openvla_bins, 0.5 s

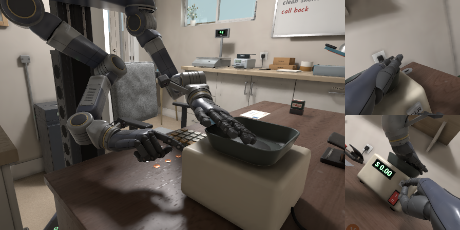R -20 122 513, 64 76 -6, 66 -60 -45, 0, tips 33 78 95, 29 110 121, 6 40 64, -10 38 59, -22 38 54. L 69 79 455, -14 95 -28, -46 19 87, 30, tips 56 -104 74, 27 -145 95, 5 -153 102, -18 -145 97, -40 -124 84. Camera 1037, 2 -96 -28

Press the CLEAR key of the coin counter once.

133 129 124 128 128 128 0 128 128 128 128 128 128 128 128 128 128 128 128 128 128 128 128 126 127 128 128 128 80 128 128 128 128 128 128 128 128 128 128 128 128 128 128 128
